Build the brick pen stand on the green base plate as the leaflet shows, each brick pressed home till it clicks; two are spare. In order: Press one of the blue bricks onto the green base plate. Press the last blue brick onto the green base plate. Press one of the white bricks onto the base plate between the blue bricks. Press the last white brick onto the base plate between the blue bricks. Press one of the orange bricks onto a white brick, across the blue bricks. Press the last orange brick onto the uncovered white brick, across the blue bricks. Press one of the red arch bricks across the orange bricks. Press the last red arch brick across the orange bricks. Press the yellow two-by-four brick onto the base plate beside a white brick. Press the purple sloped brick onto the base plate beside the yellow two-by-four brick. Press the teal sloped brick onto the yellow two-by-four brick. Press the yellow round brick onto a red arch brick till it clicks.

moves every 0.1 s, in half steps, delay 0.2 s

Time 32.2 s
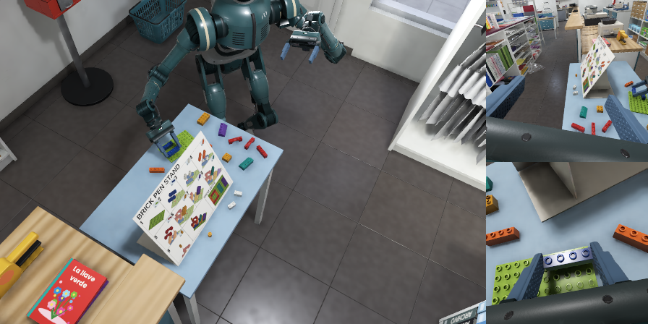C557 R443853485553565446428500430062e416843585 L566763536460520411416531544110e626812606

R500508500
R500504500
R500506500
R500510498502500500500
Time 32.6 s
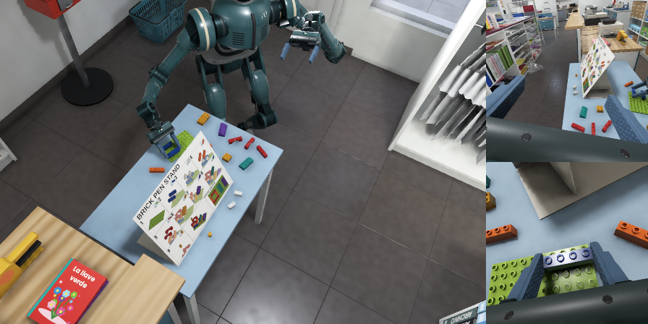C557 R443855485553565446428500430062e416843586 L566763536460520411416531544110e626812606

R502514499
R502520499503500503500
R503524497
R502520499
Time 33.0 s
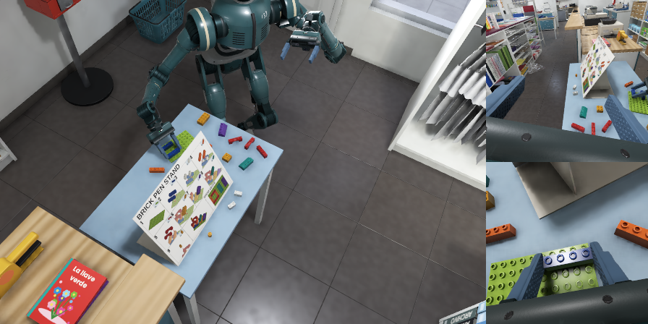C557 R443856485553565446428500430062e416843586 L566763536460520411416531544110e626812606

hold
R500516500
R500510500
R500506502502500499500
R500502502500500498500
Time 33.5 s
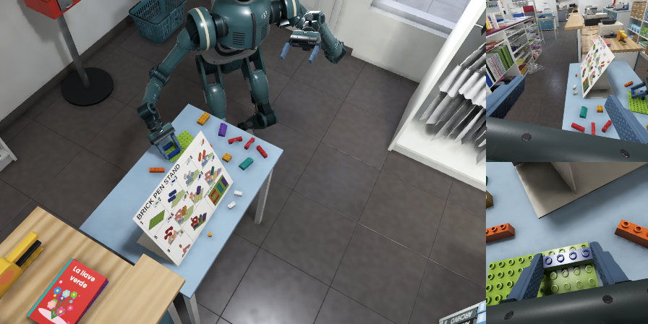C557 R443857484552566446428499430062e416843586 L566763536460520411416531544110e626812606

R500500502
hold
hold
hold
hold
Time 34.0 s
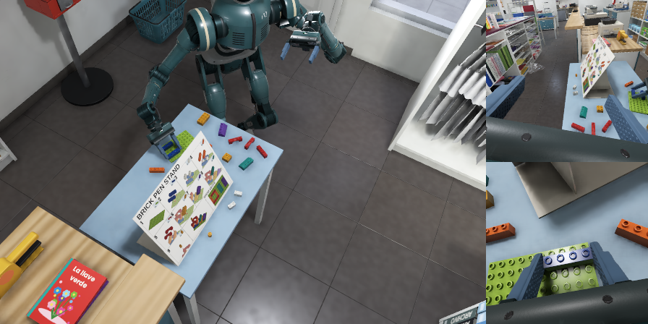C557 R443857485553565446428500430062e416844586 L566763536460520411416531544110e626812606

R498500501
hold
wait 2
R500500500500500500510
hold
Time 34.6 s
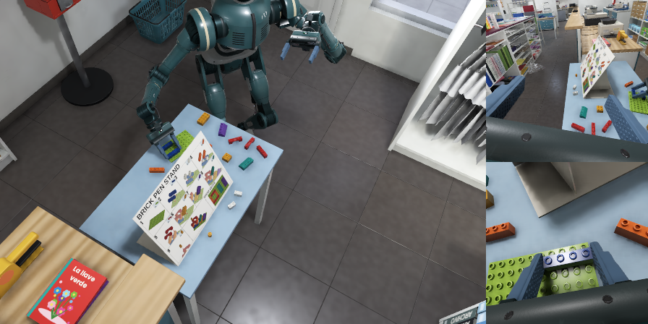C557 R443857485553565446428500430062e416843586 L566763536460520411416531544110e626812606

hold
hold
R500490500
R500470500e498496489
R506448501
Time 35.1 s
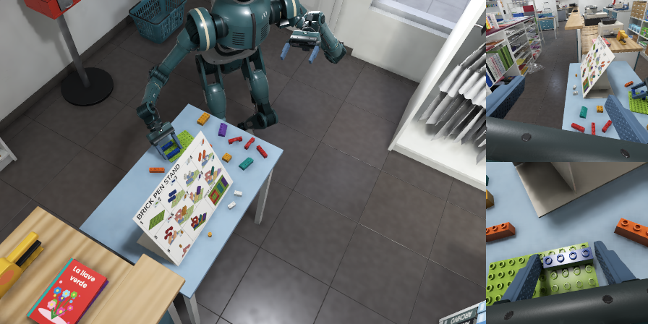C557 R443857485553565446428500430072e416843586 L566763536460520411416531544110e626812606

R513428505501502502500
R527424515503504503500
R546434523503506503500
R560452531503506503500
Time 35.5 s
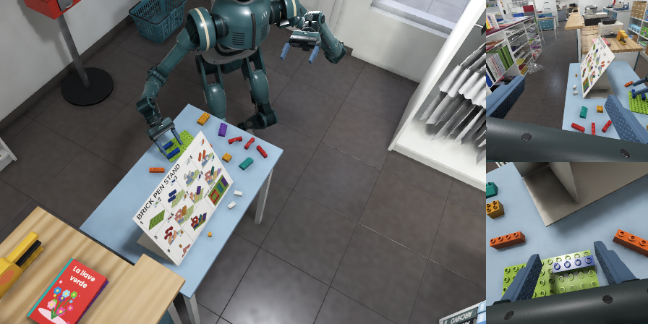C557 R444847486552566446428500431072e414841584 L566763536460520411416531544110e626812606

R570470535503504503500
R562486534504502501500e509508498
R546494523502502500500
R526498512
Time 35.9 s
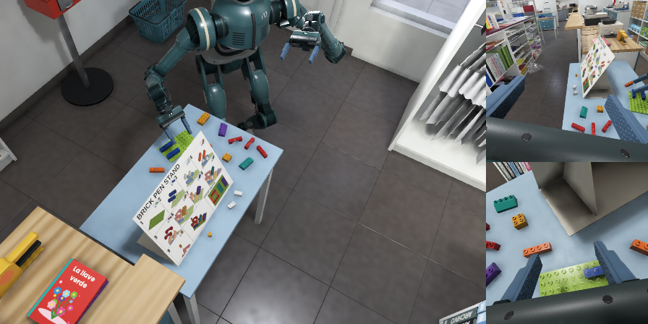C557 R456836492548569445425500434072e413839583 L566763536460520411416531544110e626812606

hold
hold
hold
B500501499
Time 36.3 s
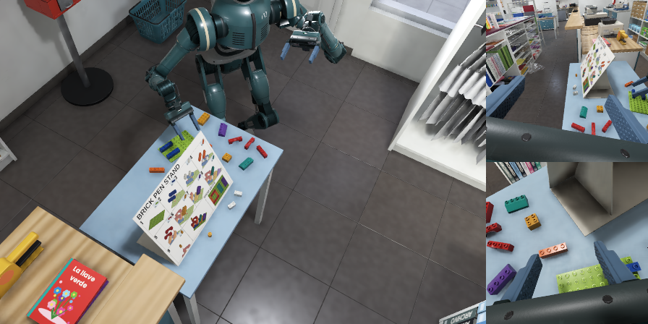C557 R462835495547569446424500435072e414841582 L566763536460520411416531544110e626812606

B503503496
B506507491
R502502500 B510512486
B514517481
B518520477
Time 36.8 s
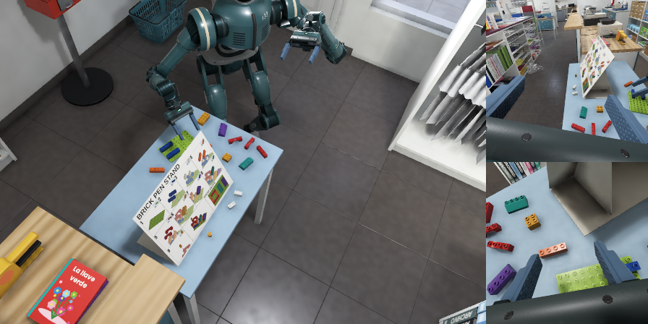C557 R462835496547569445424500435072e415841583 L566763535459520411416531545110e627812605

B521524472
B523526469
B525529466
B528532463
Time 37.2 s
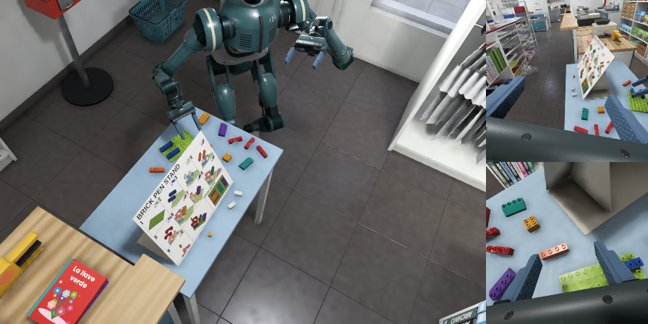C557 R463835496544569443420500440072e422841587 L569763529454520413419531550110e635812594

B530534460
B532535458
B533536456
B534538455
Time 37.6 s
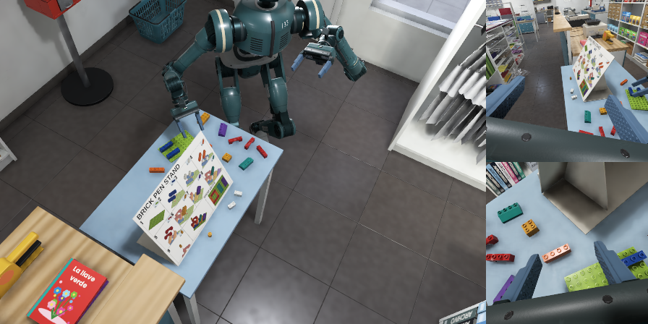C557 R466835497537569438414500450072e434841592 L575763517444520419426531559110e647812576

B534538455
B533538456
R498500500 B533537456
B533536457
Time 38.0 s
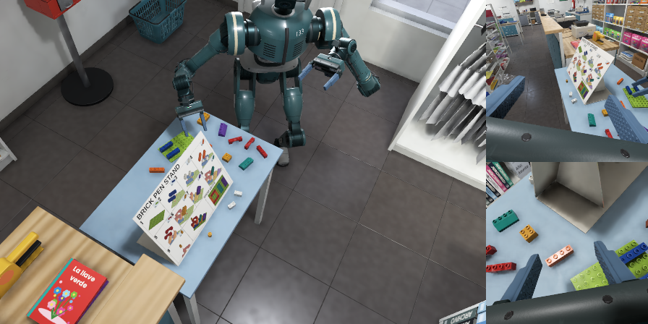C557 R468835498528569433408500461072e450841596 L579763503434520427434531568110e658812552

B532535459
B529533461
B527531464
B524527467
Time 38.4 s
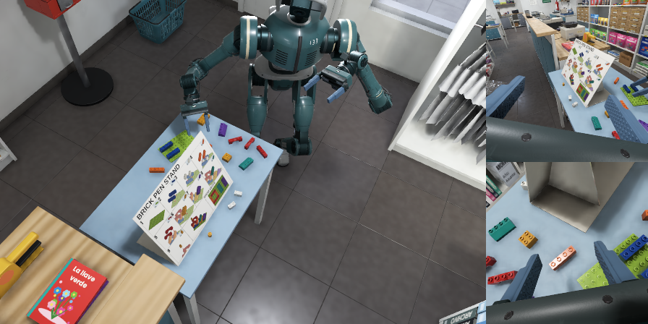C557 R471835498519569431404500473072e465841597 L582763489426520436443531576110e666812528

B521524471
B518521475
B515518479
B512514484
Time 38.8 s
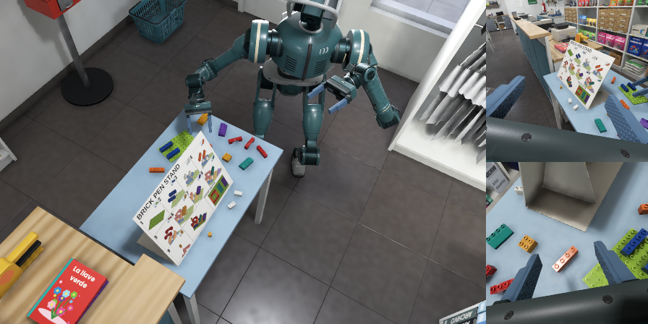C557 R472835498512569429401500483072e476841597 L582763479420520444451531582110e670812508

B509510488
B505506494
hold
hold
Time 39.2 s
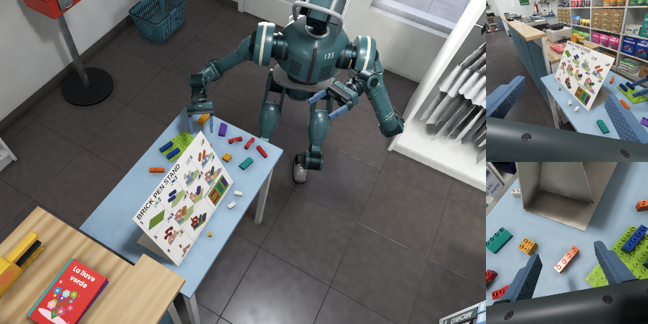C557 R474835498509569428401500488072e482841597 L582763473417520448455531584110e671812498

hold
hold
hold
R500478500
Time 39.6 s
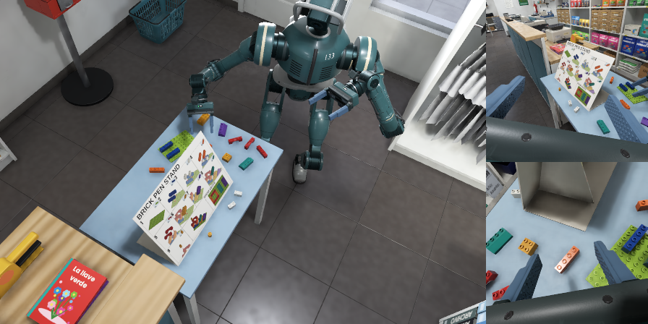C557 R474835498509569428401500488072e483841597 L582763473417520448455531584110e671812497

R505458495500502500497
R532452479504510501500
R561460461506518499494
R576476449506522499500
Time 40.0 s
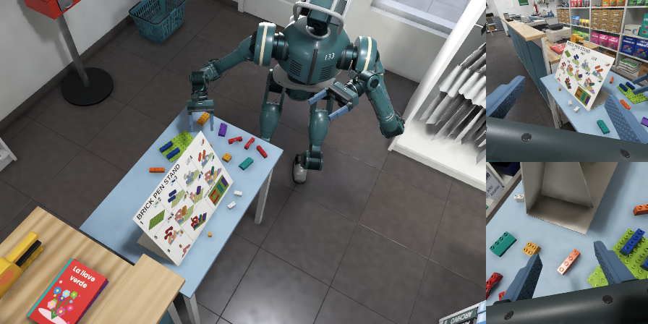C557 R475830497507570429401500490069e481839595 L582763473417520448455531584110e671812497

R584494444508524500496e477480416
R586506443508526500500e496492396
R589508439506526499495e505490384
R585510436506526499500e508476383
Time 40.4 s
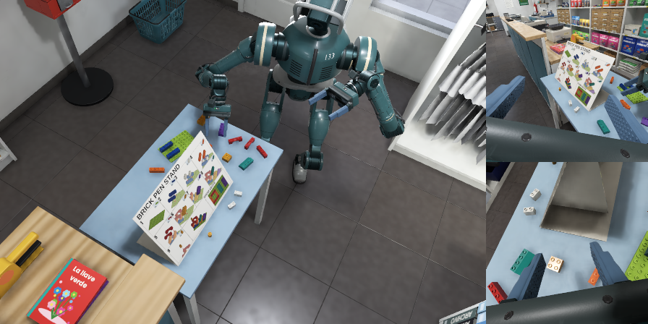C557 R491826486496574433400500507062e474833581 L582763473417520448455531584110e671812497

R578512433507528498496e514468382
R566516423507528498500e526466385
R554522414507528498495e535464391
R537528406507530498500e536458402
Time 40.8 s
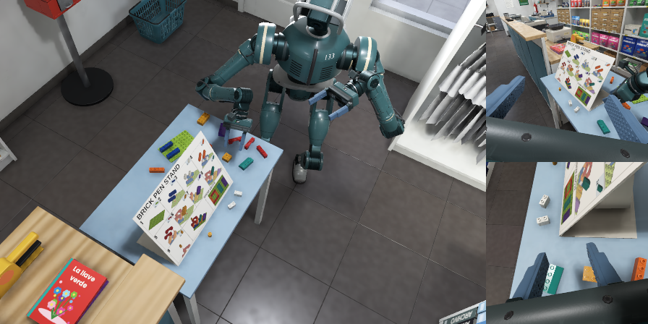C557 R508828473483577438404500527053e476829556 L582763472417520448455531584110e671812497

R520532402505530497495e535452414
R502534400505532497500e532448426
R487536400505532495500e535444430
R478536402503532495500e540444436
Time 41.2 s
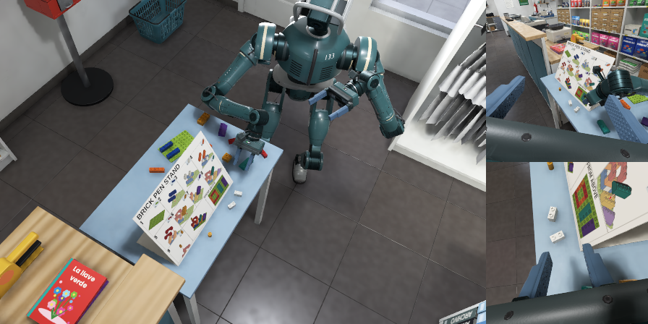C557 R515833455472579446411499545043e484820535 L582763472417520448455531584110e671812497

R478538406503534495500e552448437
R479546419503532497500e566466440
R485552437503528497500e567482454
R492544465501516496500e541490475
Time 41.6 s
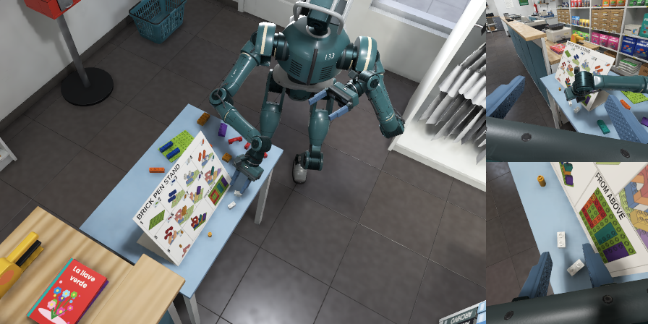C557 R511841432461582459427499568043e493808521 L582763473417520448455531584110e671812497

R498528489499506498500e512496493
R502516500
hold
hold
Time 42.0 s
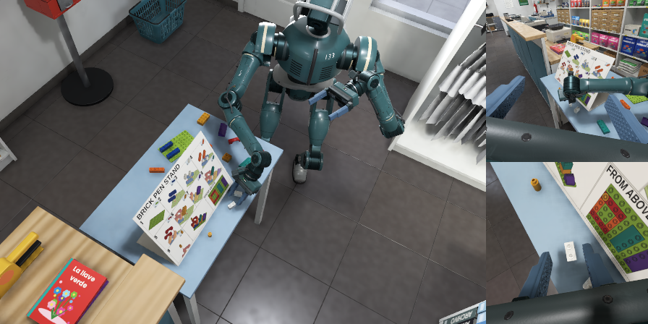C557 R509848426457583463435500576043e503805514 L582763473417520448455531584110e671812497

R500502500
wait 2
R495502497503502497500
R489502493506502493500
R487500493506502491500
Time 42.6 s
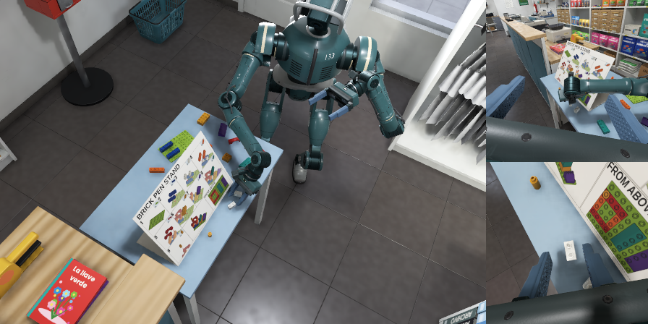C557 R510849426458583463434500575043e502805515 L582763472417520448455531584110e671812497

R489500495506502493500
hold
R500498498500500498500
hold
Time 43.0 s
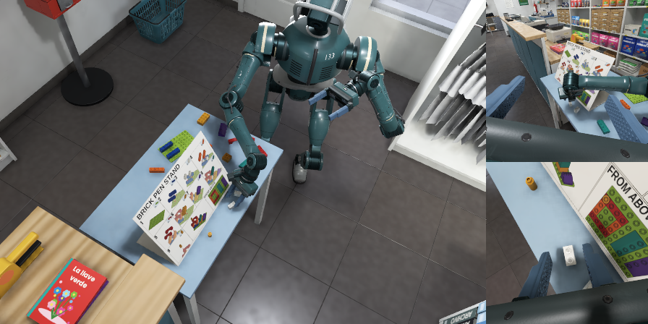C557 R507849425461586468436500577043e504804513 L582763472417520448455531584110e671812497

hold
hold
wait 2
R499500498
hold
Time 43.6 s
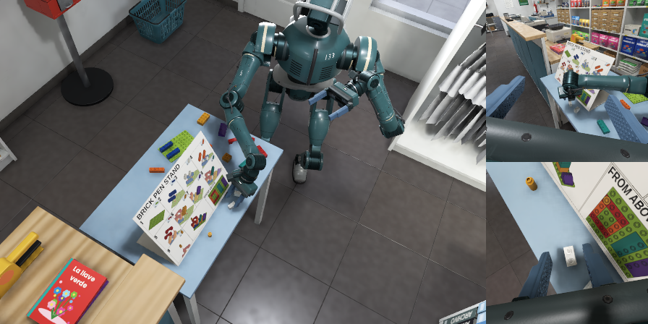C557 R507849424462587468436500577043e504804513 L582763472417520448455531584110e671812497

hold
hold
R502520500500500500491
R502538500500500500487
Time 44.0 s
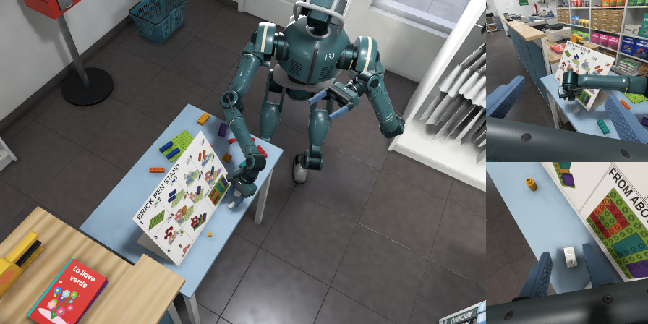C557 R507849424462587468436500577043e505804513 L582763472417520448455531584110e671812497

R501544502
R500534502
R500526500
R500518500
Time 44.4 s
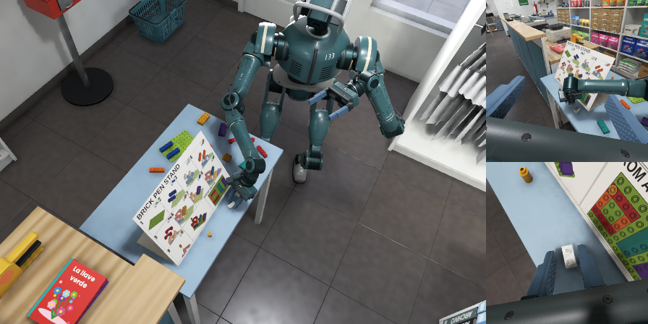C557 R507856424462587468436500577030e506806513 L582763472417520448455531584110e671812497

R500510500
R500504500
hold
R500500500500500500478
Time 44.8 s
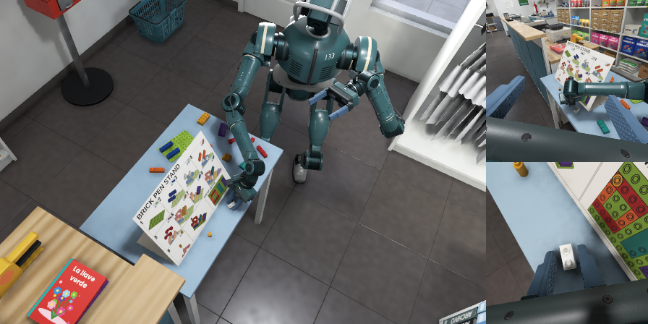C557 R507859424462587468436500577030e506808514 L582763472417520448455531584110e671812497

hold
hold
hold
hold
hold
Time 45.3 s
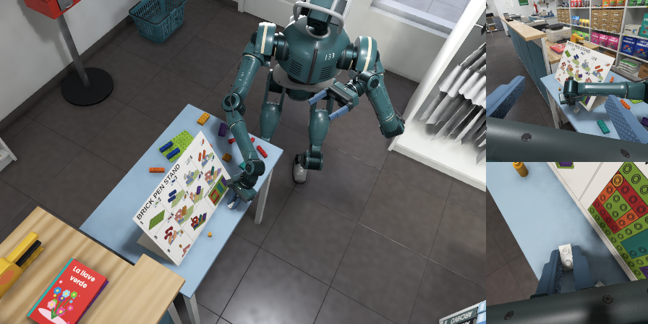C557 R507859424462587468436500577015e506808514 L582763472417520448455531584110e671812497

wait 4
R502484500
R501462502502496500500
R505434512502486499500
R508414527502474499500
